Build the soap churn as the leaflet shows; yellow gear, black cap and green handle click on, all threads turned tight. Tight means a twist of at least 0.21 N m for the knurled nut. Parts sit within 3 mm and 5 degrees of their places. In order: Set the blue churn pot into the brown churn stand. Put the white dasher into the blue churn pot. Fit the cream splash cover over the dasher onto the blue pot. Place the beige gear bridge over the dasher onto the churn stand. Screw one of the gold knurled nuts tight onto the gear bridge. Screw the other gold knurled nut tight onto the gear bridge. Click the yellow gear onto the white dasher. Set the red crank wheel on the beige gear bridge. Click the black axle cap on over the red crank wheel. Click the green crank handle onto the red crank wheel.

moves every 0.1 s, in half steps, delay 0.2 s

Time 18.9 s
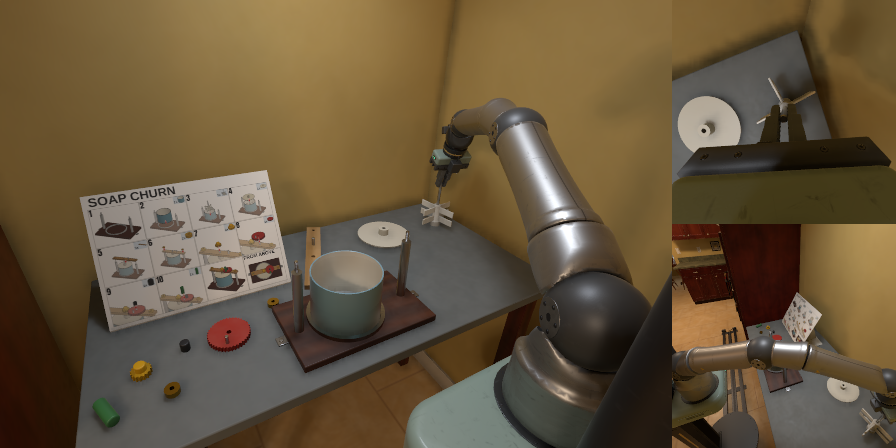C529 R588618531493594534598500521009e586547422

R489428485
R473416462
R456416438
R446420419500502500500
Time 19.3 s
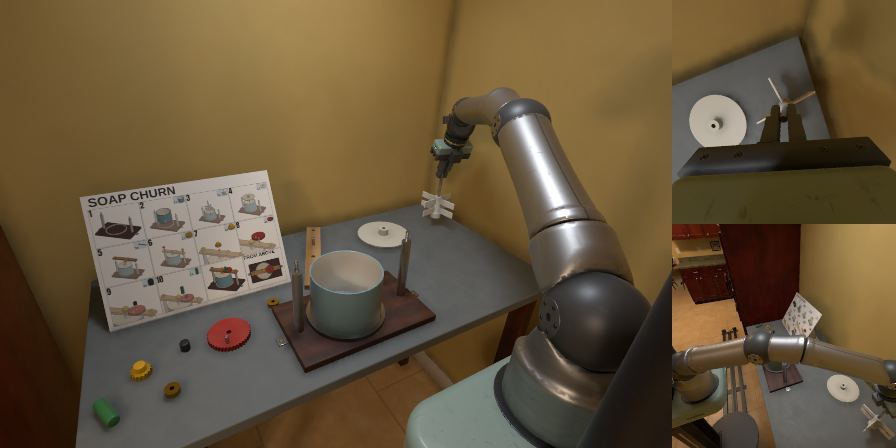C529 R586605529493594534598500520009e584536417

R439432411498504500500
R438444407498504500500
R436450407
R436452405500504500500
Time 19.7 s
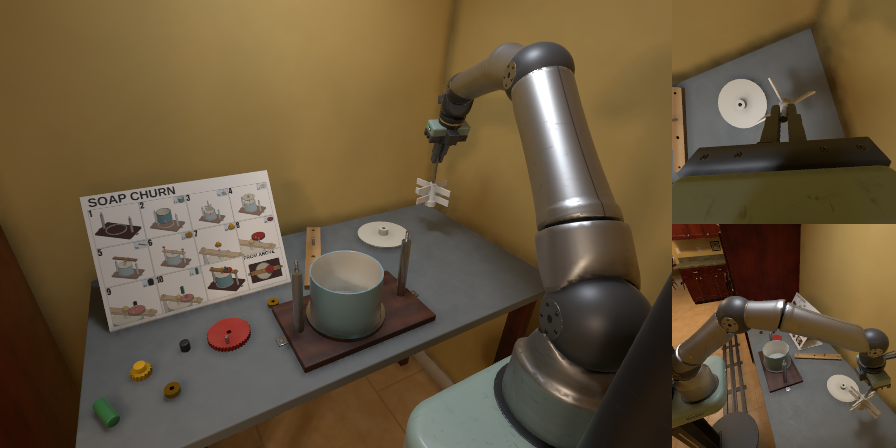C529 R573589511494594534598500519009e577512400

R434456404
R433460402498504500500
R433464402498506500500
R431468402
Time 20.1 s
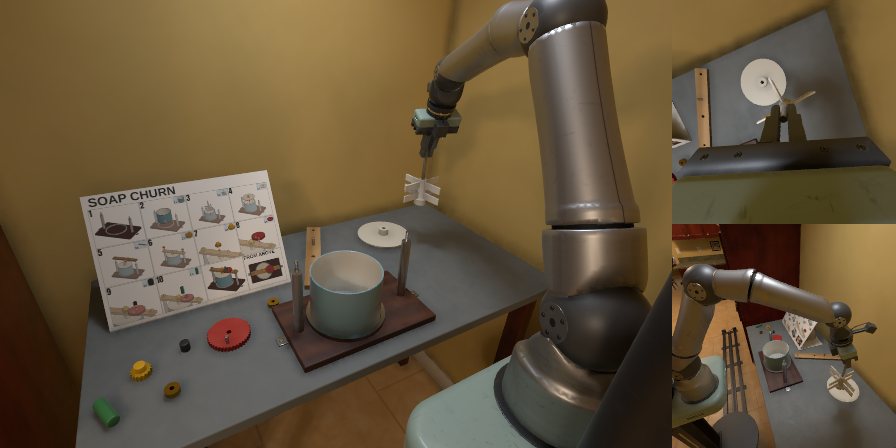C529 R559579489495594535599500516009e572498380

R431472400498504500500
R431474400498504502500
R429478401500504502500
R429482399500504500500
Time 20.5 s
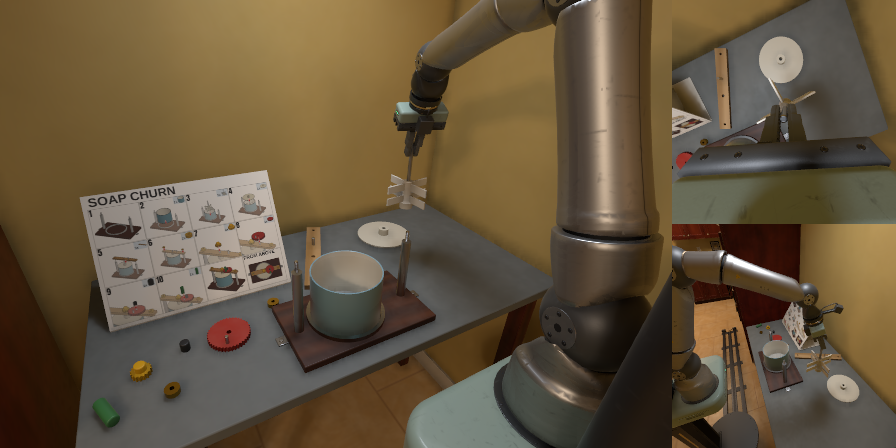C529 R544572467496594534599500512009e569490361

R429488399498504500500
R430494397498504500500
R432500398500504500500
R430510397500504500500
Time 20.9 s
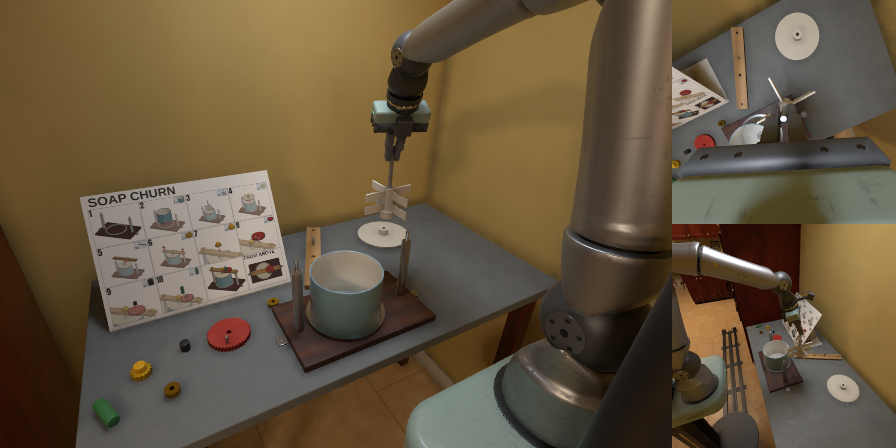C529 R528569444497594534600500509009e571487346

R433522402
R442538416500502500500
R453552431
R469564455498502502500
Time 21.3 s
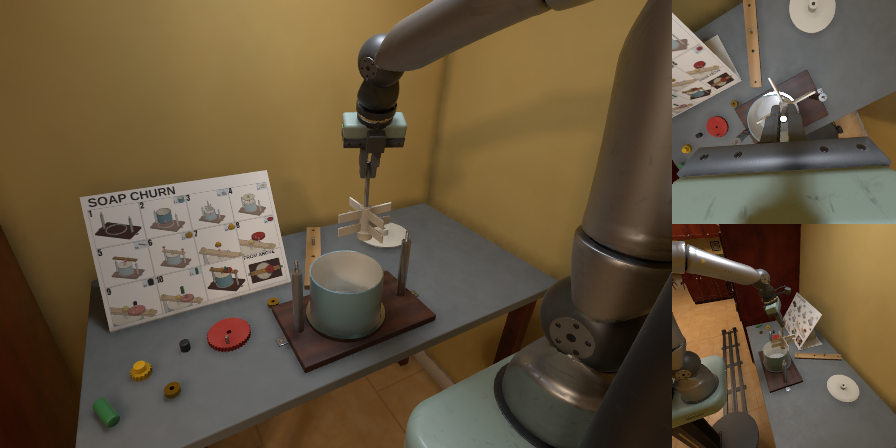C529 R513572422498594535600500507009e572486339

R483568476
R494570491
R498572498
R500570500
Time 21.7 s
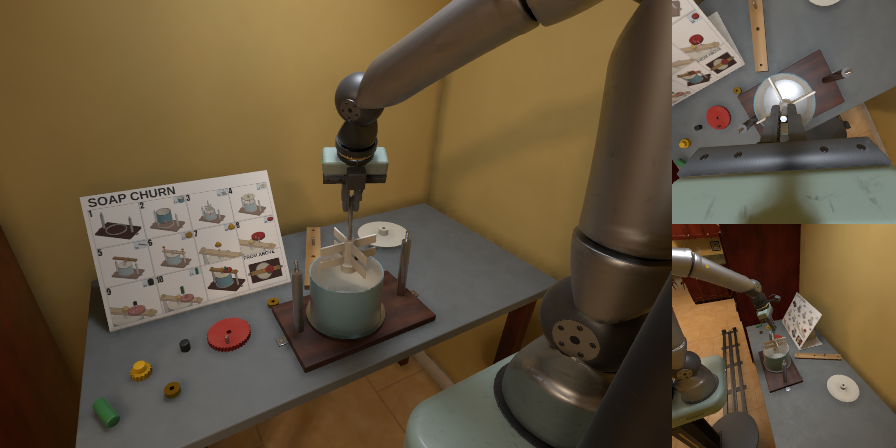C529 R507587413498594534600500505009e568487343

R502564500
R502546500
R500528500
R500514498
